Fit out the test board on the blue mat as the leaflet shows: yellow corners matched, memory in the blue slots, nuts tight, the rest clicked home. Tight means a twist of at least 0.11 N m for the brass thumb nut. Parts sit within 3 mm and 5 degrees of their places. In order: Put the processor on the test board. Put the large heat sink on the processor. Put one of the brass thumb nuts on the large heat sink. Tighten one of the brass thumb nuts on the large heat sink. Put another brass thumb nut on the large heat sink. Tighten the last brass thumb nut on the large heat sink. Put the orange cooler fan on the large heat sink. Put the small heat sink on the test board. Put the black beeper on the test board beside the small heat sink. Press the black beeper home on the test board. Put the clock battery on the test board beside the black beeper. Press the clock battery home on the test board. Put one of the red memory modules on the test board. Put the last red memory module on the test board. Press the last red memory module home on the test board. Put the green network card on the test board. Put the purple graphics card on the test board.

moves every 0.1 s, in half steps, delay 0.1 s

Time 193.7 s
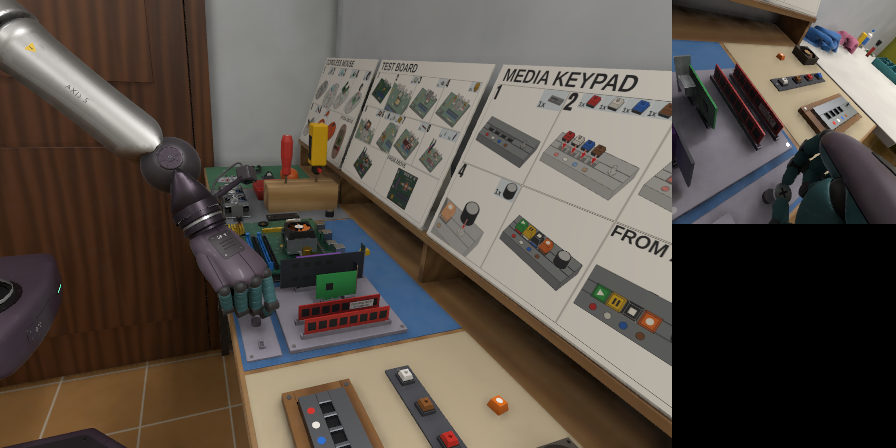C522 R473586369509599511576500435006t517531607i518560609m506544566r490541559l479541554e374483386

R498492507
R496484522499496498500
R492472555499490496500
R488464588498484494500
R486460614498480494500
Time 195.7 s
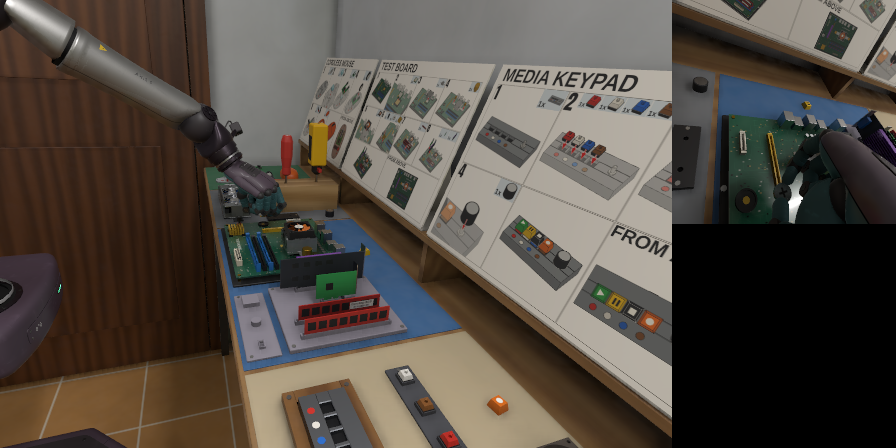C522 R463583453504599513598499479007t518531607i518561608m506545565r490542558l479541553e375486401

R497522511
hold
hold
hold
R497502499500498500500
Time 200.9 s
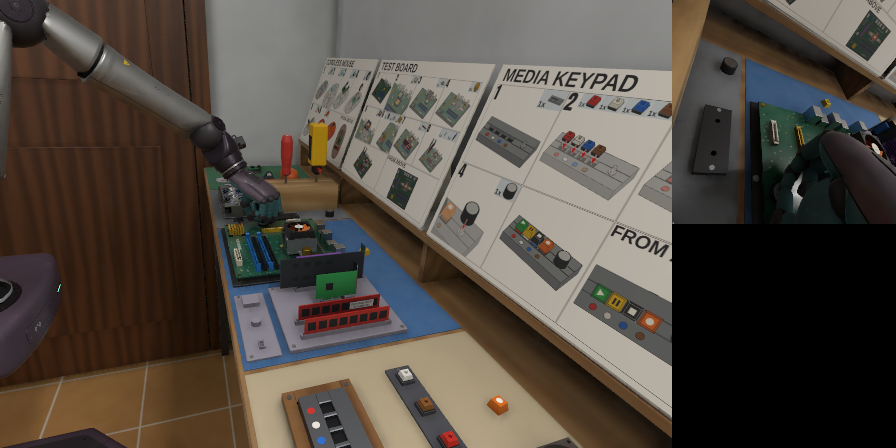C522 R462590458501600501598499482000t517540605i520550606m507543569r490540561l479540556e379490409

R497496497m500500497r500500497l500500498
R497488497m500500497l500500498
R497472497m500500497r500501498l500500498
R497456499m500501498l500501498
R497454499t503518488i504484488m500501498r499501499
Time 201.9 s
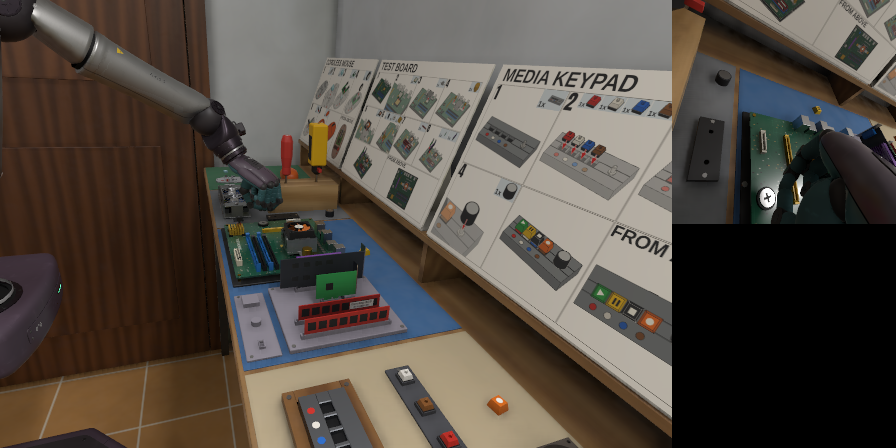C522 R462582458500600500598500482000t517540606i519550607m507545563r490542556l478542551e377488405

Rt501506496i501494496r500501498
Rt500501499i500499499m500501498r500501498l500501498
Rt501500500i500501501m500500499
Rt501494506i498511511m499495509
Rt499473518i498534520m498502540r500499503l500499501
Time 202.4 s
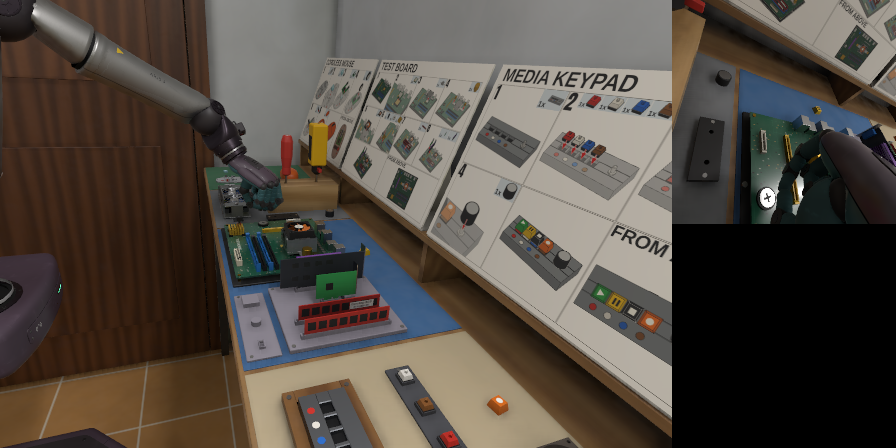C522 R462582458500600500598500482000t518539606i520552608m507546560r490543553l478544548e377488405

Rt497456518i503545516m499534561r500497508l501498504
Rt497460509i504539504m502562551l501497508
Rt499474499i503520497m503552525r500499509l501497507
Rt500489497i502509497m499525503l500499504
Rm499512499r500500504l500500502
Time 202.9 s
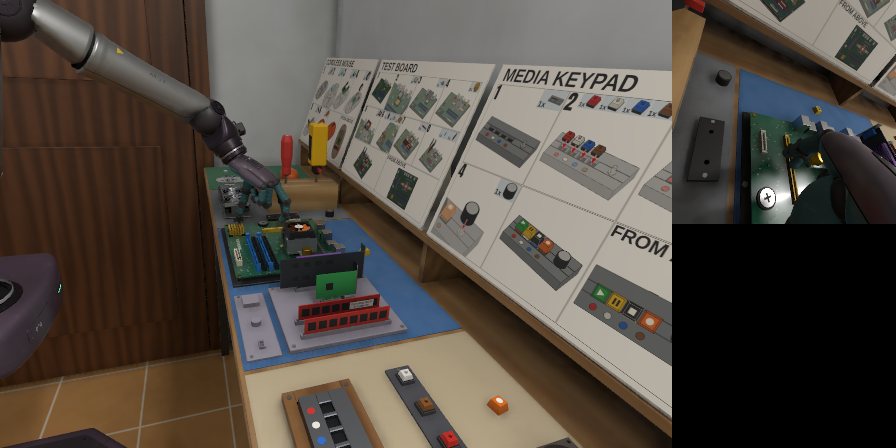C522 R462582458500600500598500482096t515489623i523604625m507598626r490540565l478540556e377488405

Rl500500502
Rm500506500
Ri500503499
Rl501500501
hold
hold
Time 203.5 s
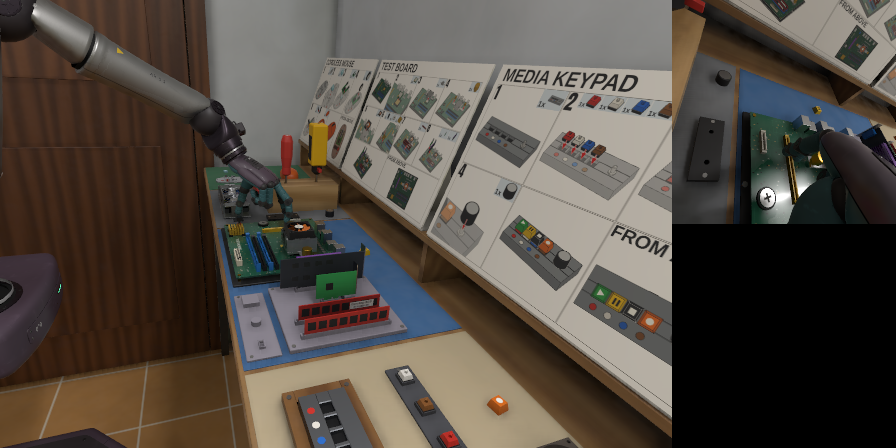C522 R462582458500600500598500482096t515487623i523605625m506607625r490540566l479540559e377488405

Rl500499501
R499494496t500506502i500499501m500499500
R501482489503504495500t500511503i500496501m500497500r500500499l500500499
R506466479509510489500t500506501i500495501m500495500r499500500l501500500
R510450465515516481500i500496500m500495500r499500500
R515440455517520476500t500501499i500495500m500495500r500500501l500500501
R517440448517522476500m500495500
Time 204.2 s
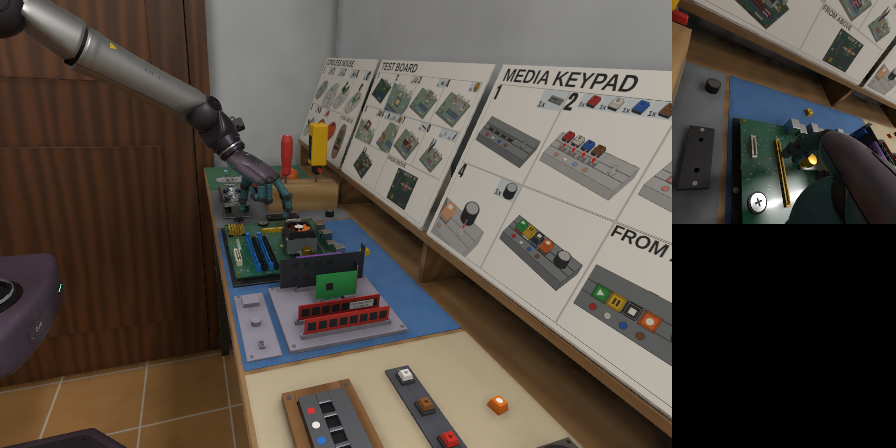C522 R463578455505600504597496478090t515495625i523599626m506602625r490540566l479539559e375487403

R522448443514522479500t500505500i500496500m500495500
R526460437512524484500m500495500
R530472434509524489500t500510501i500496500m500496500r500500499l500500499
R534484428505524494500t500503500i501498500
R535492424501522497500t500504500i501496500m500495500
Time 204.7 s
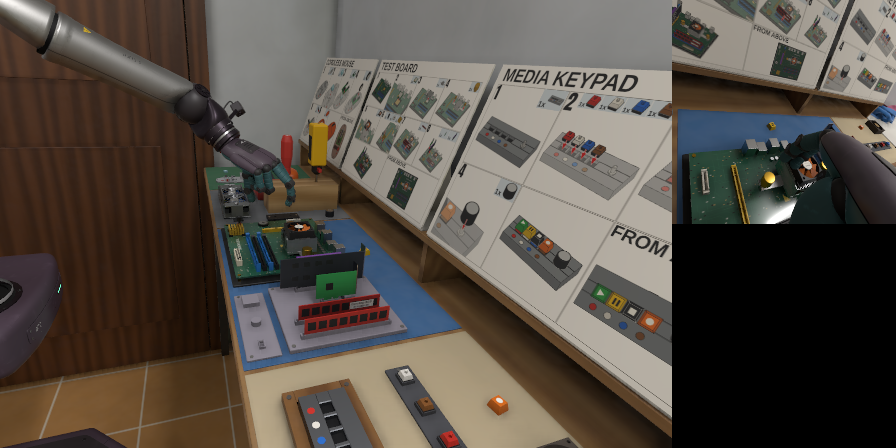C522 R469567443521597512590485460075t515504625i523593625m506594625r490540566l478539559e370484395

R538496421500522500500t500499500i500499500m500499500l501500500
R536498422501524502500t500510500i499495500m500495500r500500499l501500499
R538498421501524502500t499501500i500498500m500498500r500500501l500500501
R538498421500524500500t500503500i500496500m500495500r500500501l500500501
R538498421500524500500t500502500i500496500m500495500
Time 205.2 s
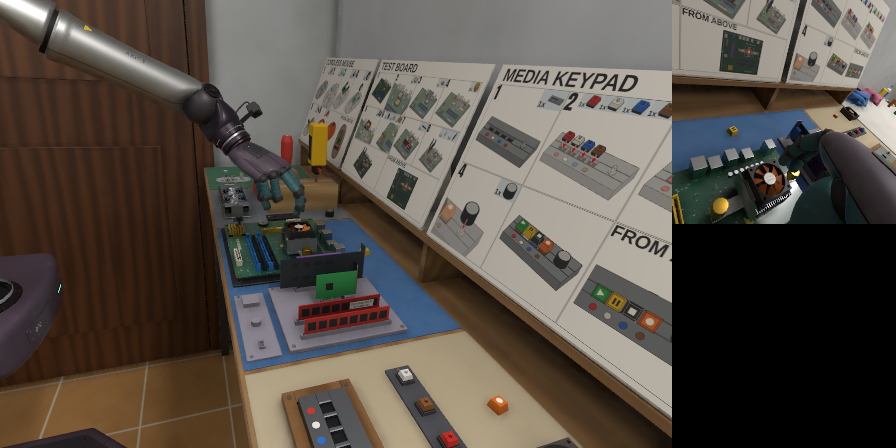C522 R476567429522597509584486447064t515509625i523588625m506589625r490540565l479539559e371484395

R536498422500524500500t500503500i500495500m500495500
R536498422500524500500i500495500m500495500
R537500423500522500500t500503500i500495500m500495500
R539500423500522500500i500495500m500495500
R539498423500522500500t500503500i500495500m500495500
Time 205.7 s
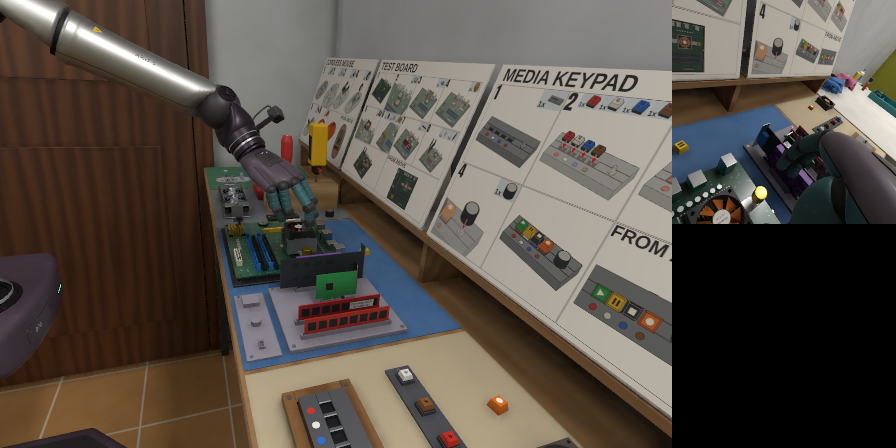C522 R485567412523597505572486432054t515512625i523580625m506581625r490540566l479539560e376485397

R536498422501524502500t500503500i500495500m500495500
R536498422501524502500t500504500i500495500m500495500
R536498422501524502500t500504500i500496500m500496500
R538498421500524500500t500504500i500495500m500495500
R538498421500524500500t500505500i500496500
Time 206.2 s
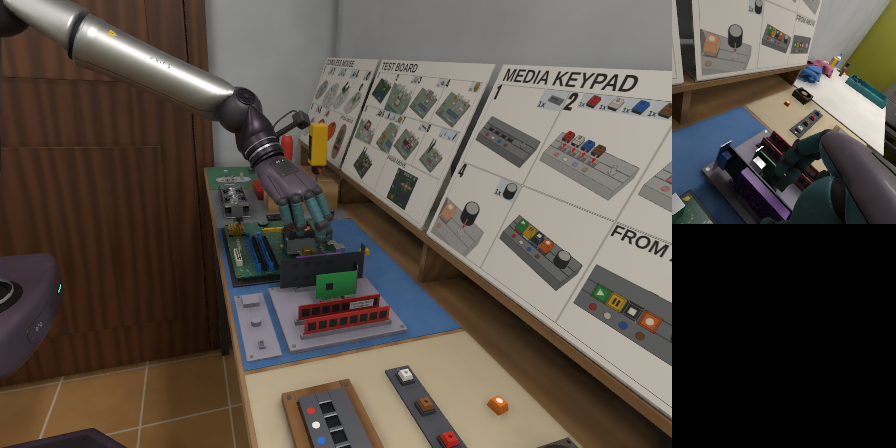C522 R492567398523597502562487422042t515516625i523574626m506574625r490540566l479539560e381487398

R538498421500524500500t500505500i500495500m501495500
R537500423500522500500t500506500i500496500
R537504423499522504500t500506500i500495500m500495500
R535512426499522509500t500506500
R537520430497524518500t500506500i500495500m500495500
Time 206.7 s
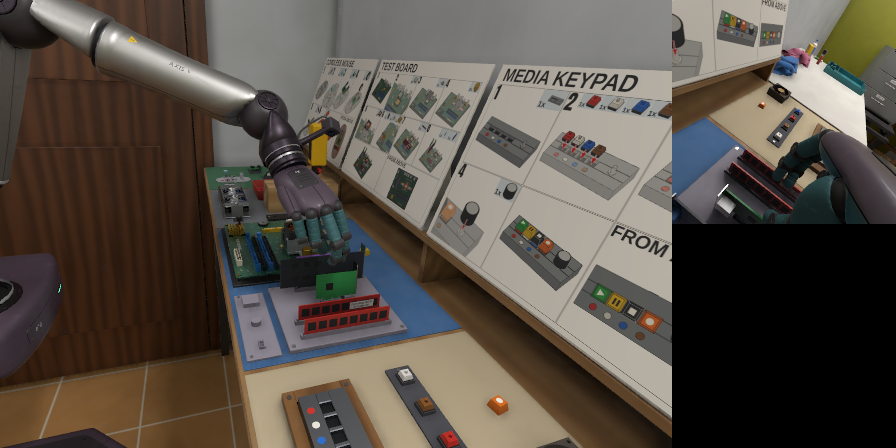C522 R501567382522598498548488413027t515524625i523566626m507567625r490540566l479539560e390490400

R536532434498524526500t500506500m500496500
R534540441496522528500t500509498i500495499m500496499r500500499l500500499
R524544457497516524500t500503500i500498500m500498500l501500500
R512538473498510515500
R505522488i500501500
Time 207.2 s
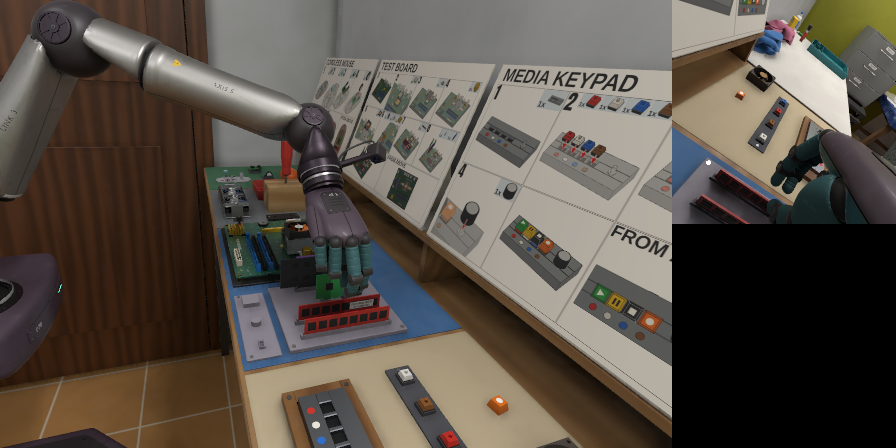C522 R508574369505600494535492407011t516534624i524560625m506561625r490540566l479539559e407499401

hold
R499502498
hold
hold
R498510501
R498524501499502498500
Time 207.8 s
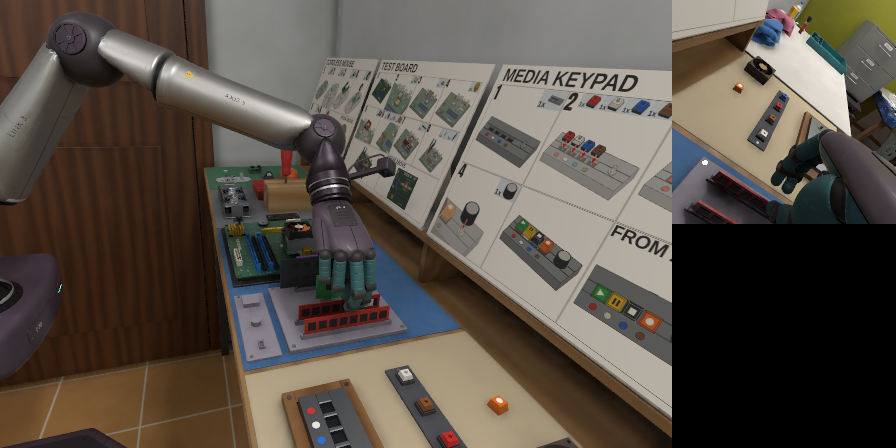C522 R508577367502600493534493406013t515532625i524561625m506561625r490540566l479539560e410501401

R498536501
R497538499
R497528499
R497518499
hold
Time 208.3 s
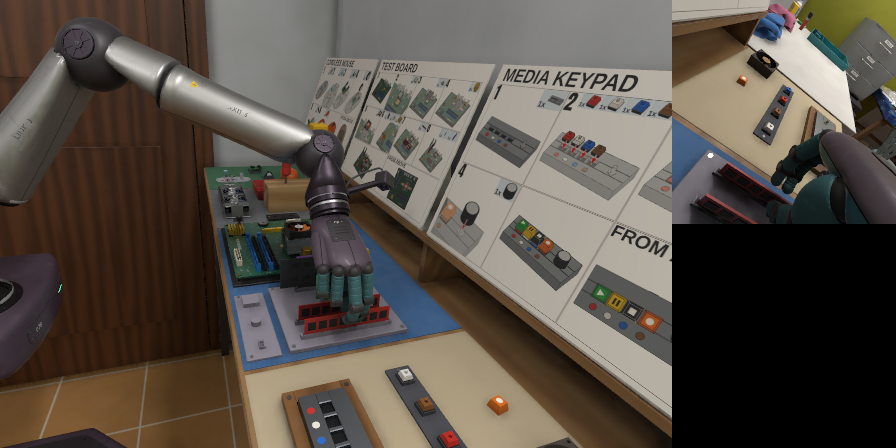C522 R508583368503600493533492406013t515532625i524561625m506561625r490540566l479539560e412503402

hold
hold
Rt500507499i500496500m500495500
hold
Ri500496500m500495500
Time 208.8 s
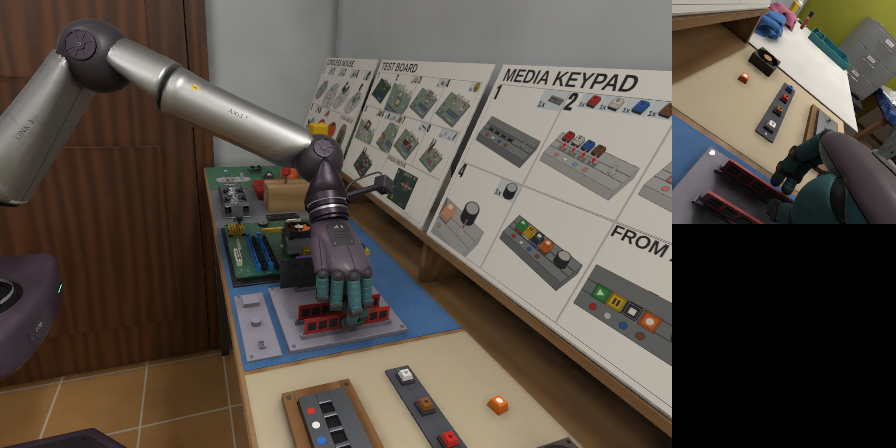C522 R508584368503600493533492406005t515537624i524558625m506557626r490540566l479539560e412503402

R499498498t500504500i500495500m500495500
Rt500499500m500499499
Ri500495500m500500499
Rt500505498i500498499m500497498
Rt501515496i499496498m499493498r500501498l500500498
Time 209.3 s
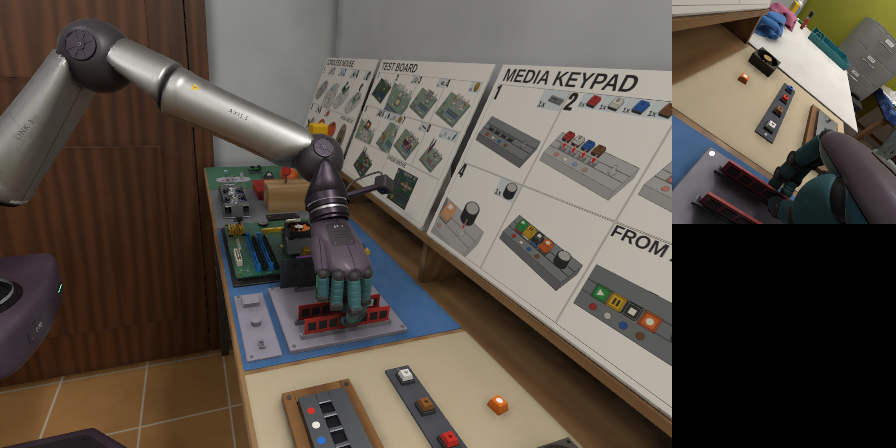C522 R508584368503600493533492406002t515537624i524553626m506555625r490540566l479539560e412503402

Rt502522492i498493496m499490496r500500497
Rt502522491i497491496m499489495r500500497l500500497
R497496499r500500497
R497488499r500500497l501501497
R497476499m499488494r500500497
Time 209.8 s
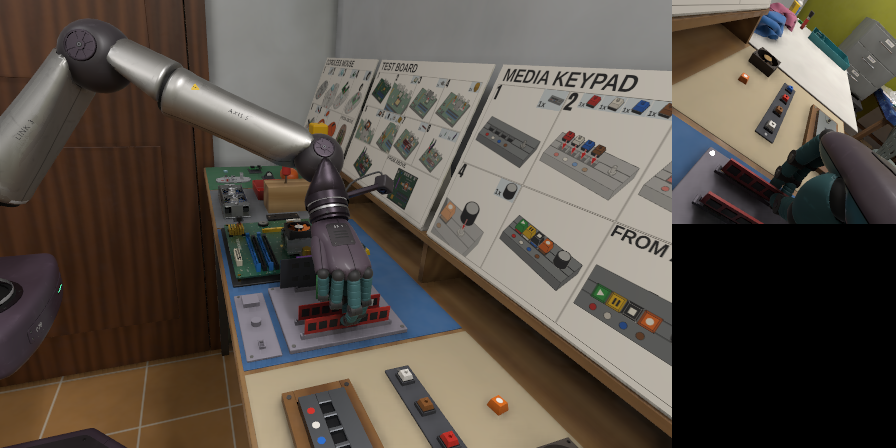C522 R508584368503600493533493406000t515540624i523554625m506554625r490540561l479539556e412503402

R499464498i499490496r500500497l500501498
R499460498r500501497l500500498
R499470498
Rr500501498l500501498
hold
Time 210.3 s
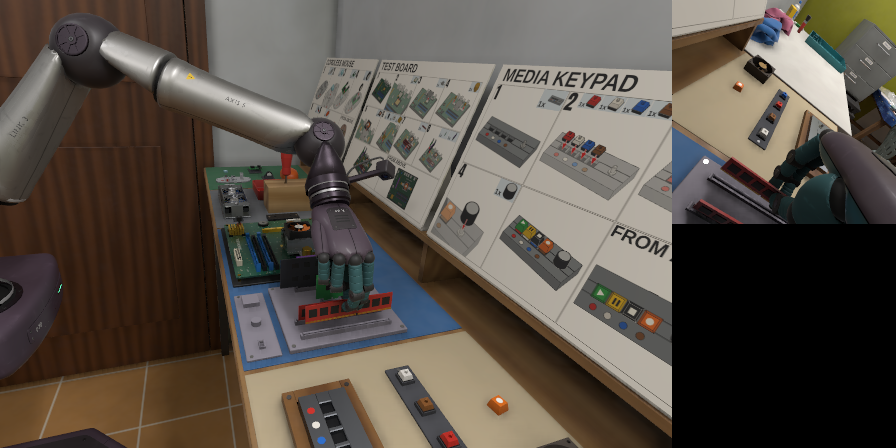C522 R508578367503600493533493406000t516540624i524554625m507554625r490541558l479540553e410502402

hold
Rr499501499l500501499
hold
R496494501499498498500
R492486507499494496500
R485474517499482490500
R472462532499468484500
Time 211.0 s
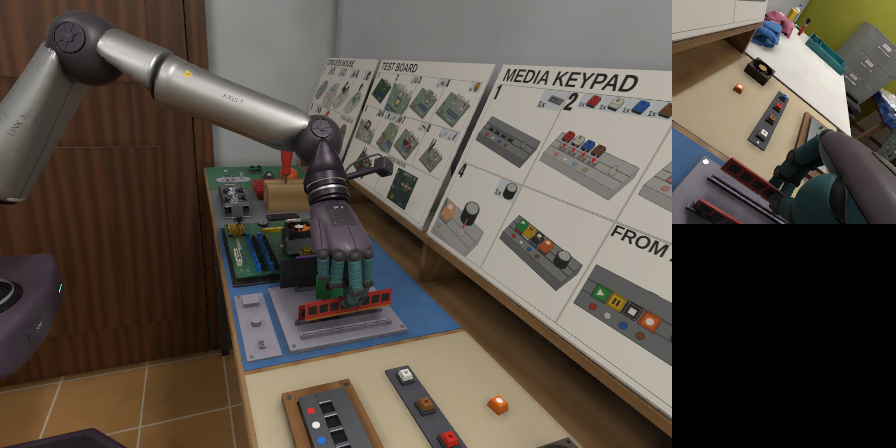C522 R507576369505600493536491407000t516540624i524554625m507554625r490542556l478542551e408500402

R460452546499456475500
R450446555499448471500
R446446563499442469500
R443450566497438471500
R441460573495436478500
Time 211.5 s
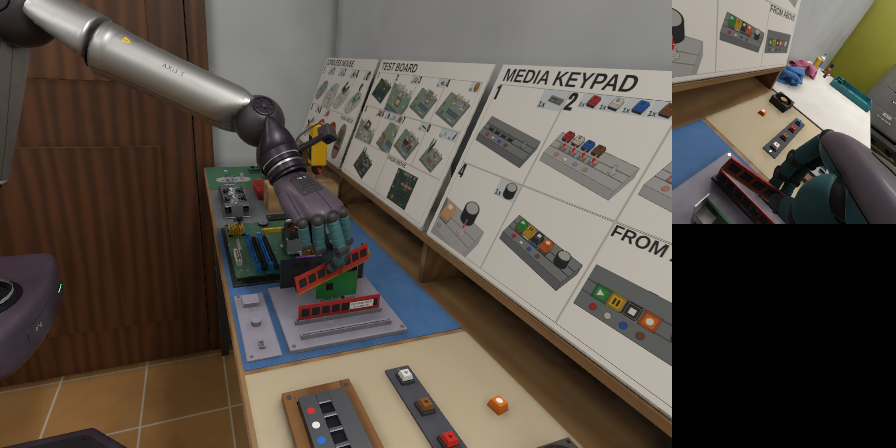C522 R500566378524597496561482423000t516540624i524554625m507554625r490542556l478542551e389489399

R437470579493436485500
R437480585491434492500
R435490588489434497500
R435498588486434502500t502520492i497491497m498487493r500501500
R435508588485434505500
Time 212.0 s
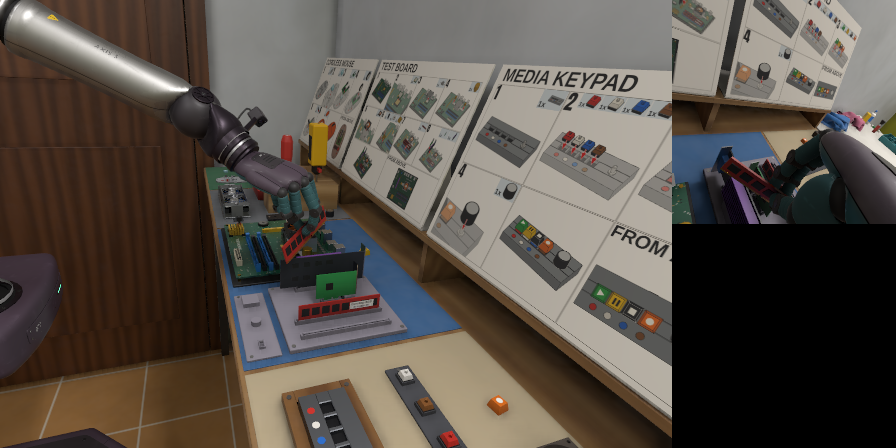C522 R486561397531595504589472464000t516540624i524554625m507553625r490542556l478542551e367482385

R439516584482436510500
R444526581480438515500
R447536578476440518500
R450544574475440520500
R455546569476444522500
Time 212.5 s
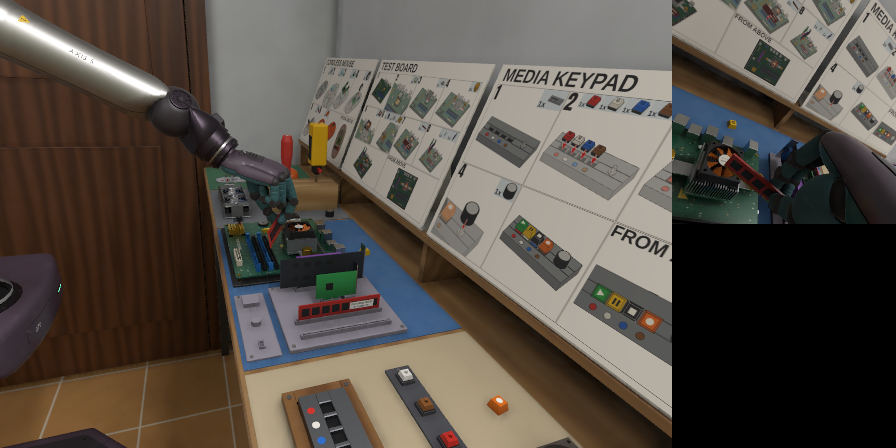C522 R474567414520598501597480510000t516540624i523554626m508552625r490543556l478542551e363482381

R459546561479450519500
R468542546484462516500
R479540527490476509500
R489530512
R496518501499496503500
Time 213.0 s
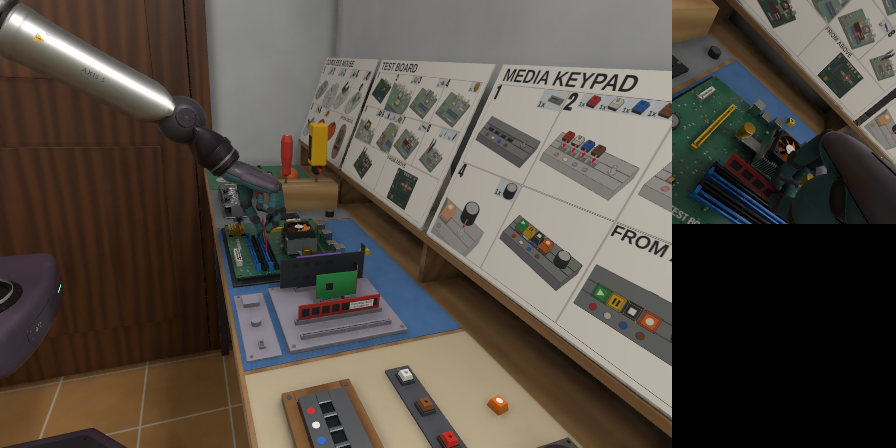C522 R468575423511599494593492535000t516540624i523554626m508552625r490543556l478542551e367482383

hold
hold
hold
hold
R499498498500496500500
R499498498500492500500
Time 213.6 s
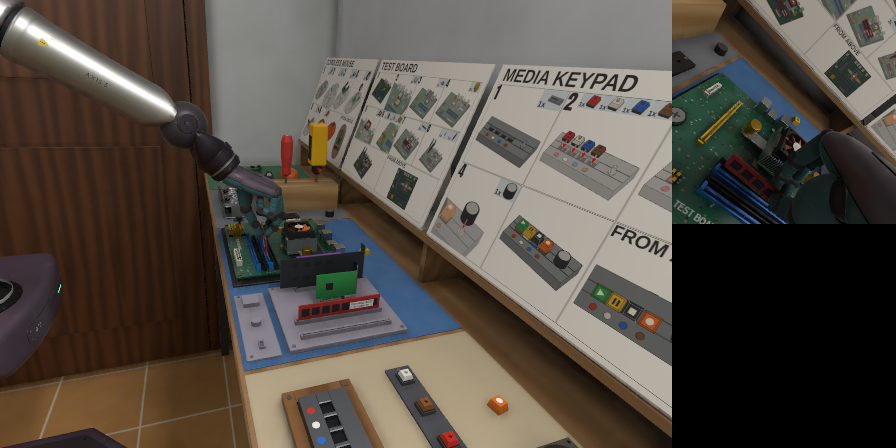C522 R468577423510599494593492536000t516540624i523554626m508552625r490543556l478542551e368482384

R499498498499488503500
R499498498499488503500
R499502498501490502500
R499508498
R499512498
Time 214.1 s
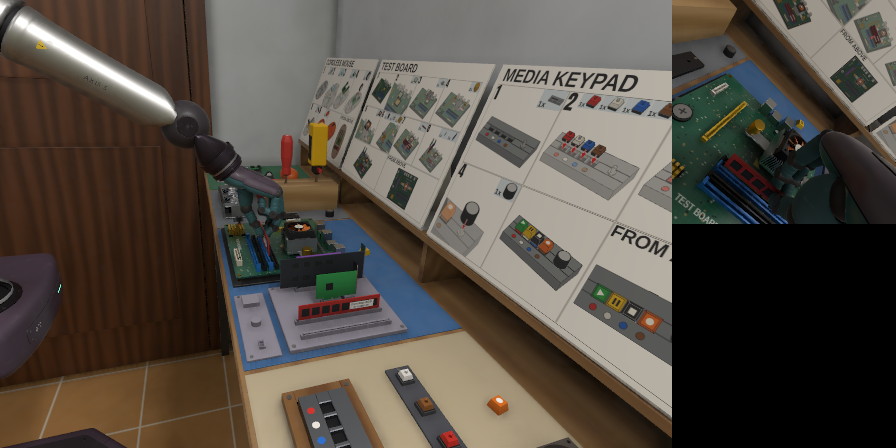C522 R468577423510599494590494542000t516540624i523554626m508552625r490543556l478542551e369482384

R499512498500500500500
R499510498
R499508498
R498504501
R498502501
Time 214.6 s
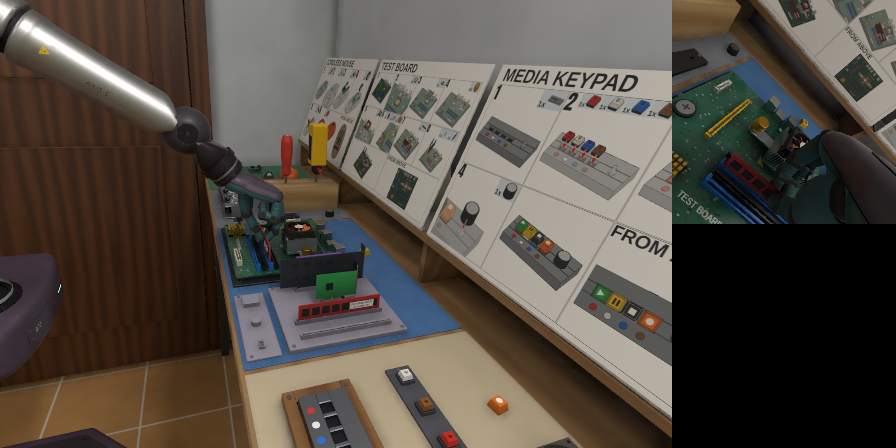C522 R468580423510599494590494543000t516540624i523554626m508552625r490543556l478542551e370482384

R498502501503500501500
R499502498505500503500
R501504496509500501500
R500506494509500503500
R500508494509500503500
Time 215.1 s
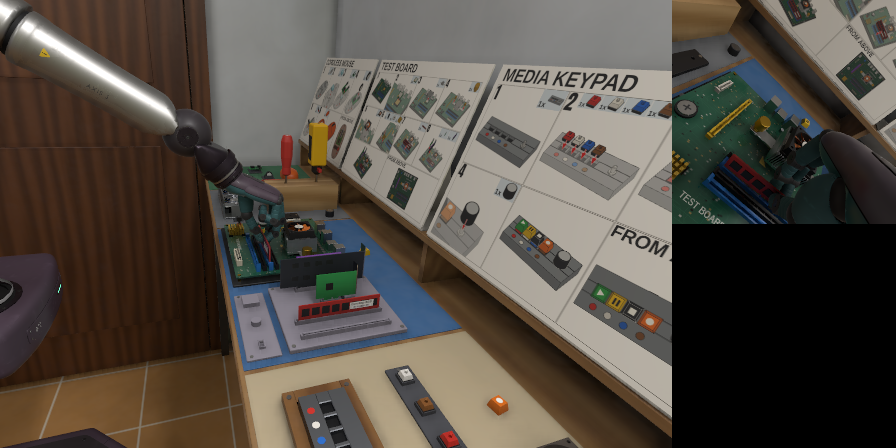C522 R468580423509600497590493543000t516540624i523554626m508552625r490543556l478542551e371482384

R500508494509500501500
hold
R499504496t500520492i499492497m497488493
hold
hold
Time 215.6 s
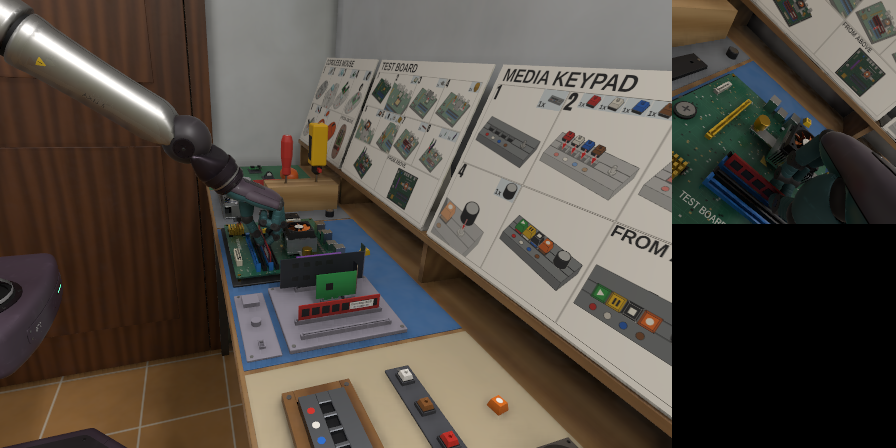C522 R468582423508600501590492543000t516540624i523554626m506552625r490543556l478542551e372482383

Rm502490495
hold
R499504498501500502500t503530485i497487494m501485491
R497512499t504537479i496483492m498480487
R497518499t504538478i496483491
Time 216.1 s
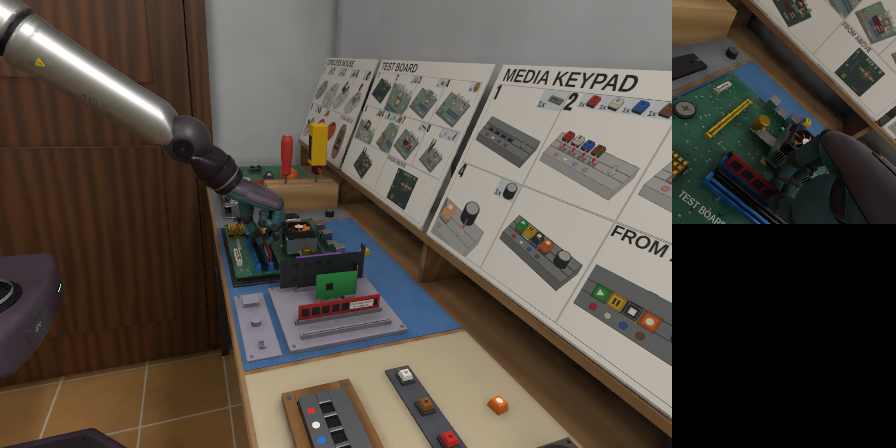C522 R468582422508600502590492542000t516540624i524554625m507552625r490543556l478542551e372483383

R497524499
R497526499i493485493
hold
R497520499t504539477i493482491m499482489
R497512499
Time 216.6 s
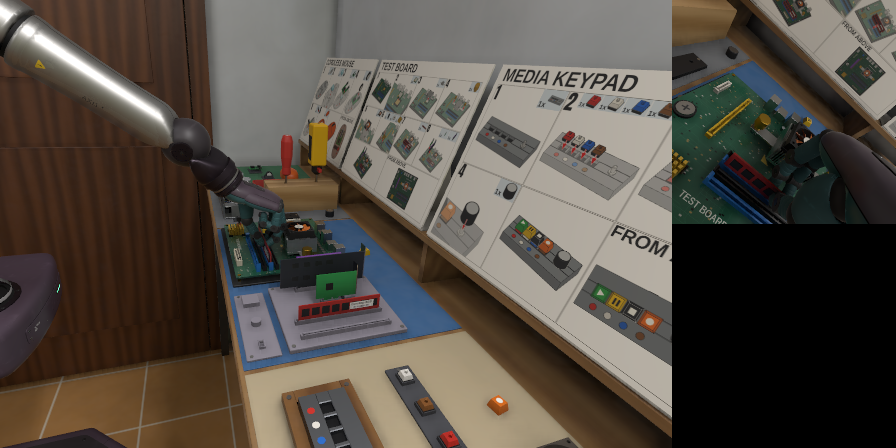C522 R468582422508600502590492542000t516541624i525554625m506552624r490543556l478542551e373483383

R499504498
R499496498i498480490
R499492498
R499492498
hold
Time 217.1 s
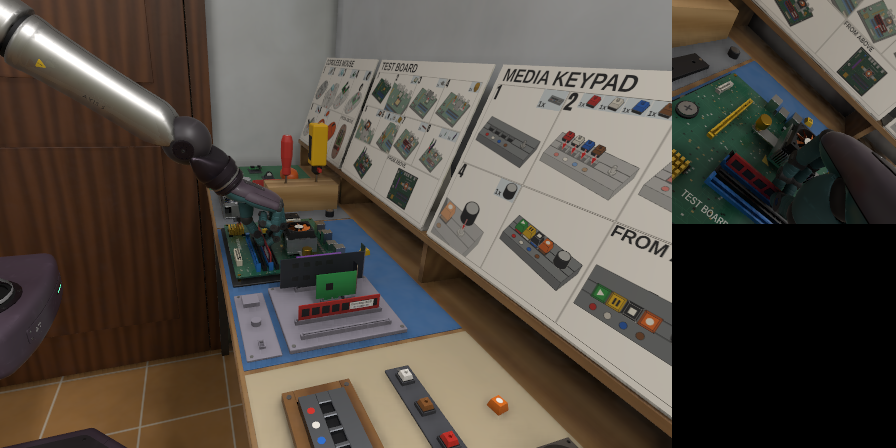C522 R468582423507600502590493543000t515541624i521554625m505553625r490543556l478542551e372483383

hold
Rt504530485i498484493m499485492
Rt501511496i500495498m500495497
Rt500499500i501501500m499501500
Rt499497500i501504500m498503500
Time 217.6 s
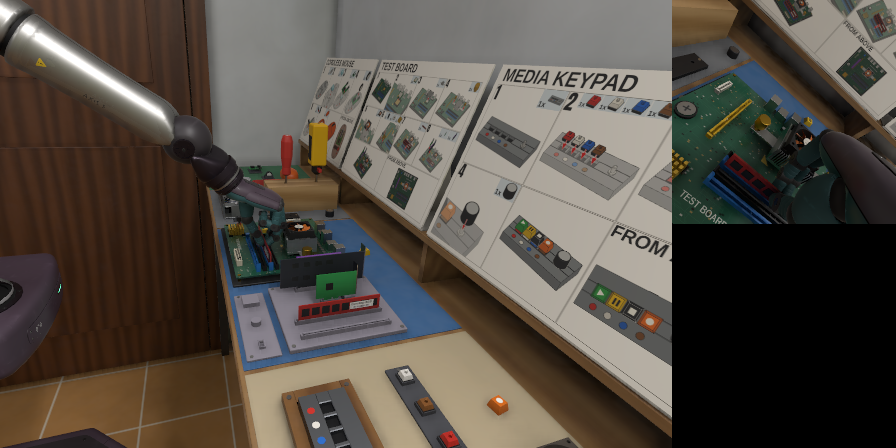C522 R468582422507600502590493543000t516540624i521555625m507553625r490543556l478542551e372483383

Rm499503500
hold
Ri500499500m500501500
Rt500499500i501500500m500502500r500498502l500499501
R499498498t500498500i502501500m501502500r500499504l501498505
R499486498
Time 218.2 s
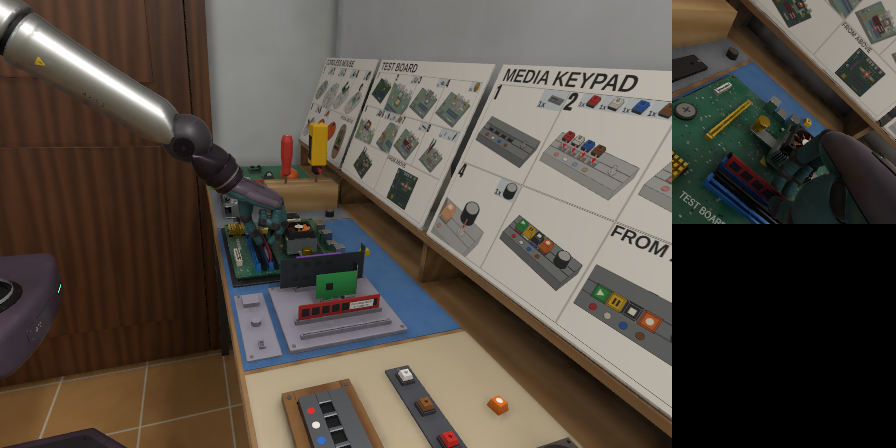C522 R468581423507600502590493543005t515537624i521557625m505557625r490542557l478542551e372482383

R501474496499498498500r500500502l500499502
R509460482498486492500r500499505l500498503
R519454467498472486500t500499500i501501500m500501500
R529454453498460480500r500499505
R534458447497452476500r500500502l501500501
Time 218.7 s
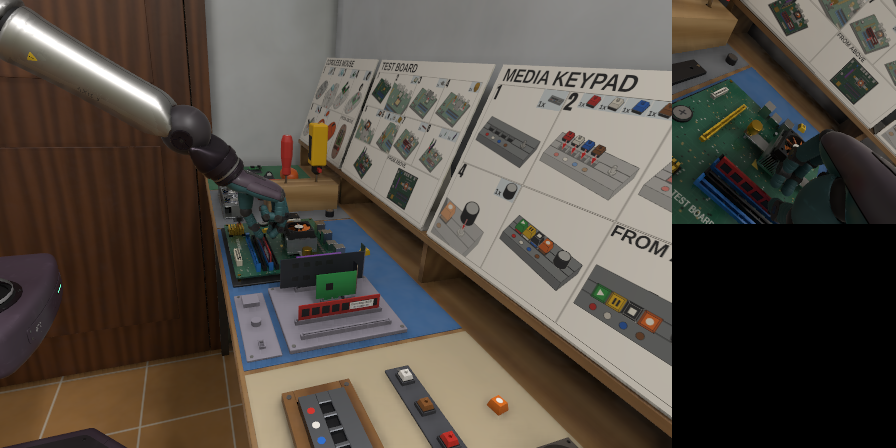C522 R470576421510599501587491548009t515535624i523559625m506559625r490540564l478538557e370482381

R537464444496448474500l501501501e516502472
R547468435493440473500e536506468
R558470423490432474500t500499500m500501500l500501501
R567476412482426476500
R571486406478422482500i500501500
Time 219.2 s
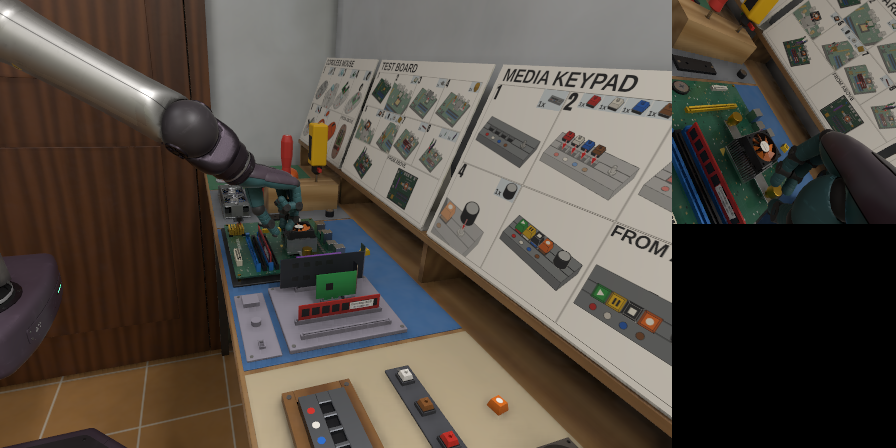C522 R479569409526597505560480577010t515534624i524559625m506559625r490540566l479539559e374483375

R572498404475420493500
R574508401478420503500
R571518406482422516500
R568526411488426527500
R560528424490436535500
